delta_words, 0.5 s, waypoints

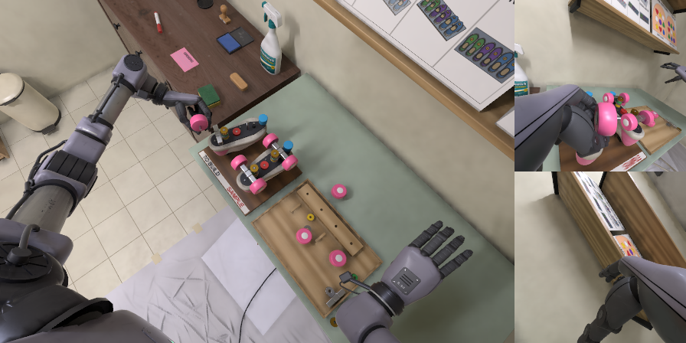R 369 570 44, 82 44 37, 18 -80 57, 96, tips 15 -12 123, 26 105 124, 5 106 125, -16 106 122, -40 102 103. L -164 663 397, 42 60 -68, -88 7 -48, 11, tips 14 -31 123, 22 -62 124, 5 -53 122, -12 -43 56, -28 -40 50. Base. Head 33 69. Camera 869, 0 93 36, 100 0 0

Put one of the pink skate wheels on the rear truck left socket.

R near 1 tipaway 0t500500500i500500500m500500500r500500500 L near 1 tipaway 0 close 11t503489498i499510498m500502500r500501500l500501501 B542555458 E499500
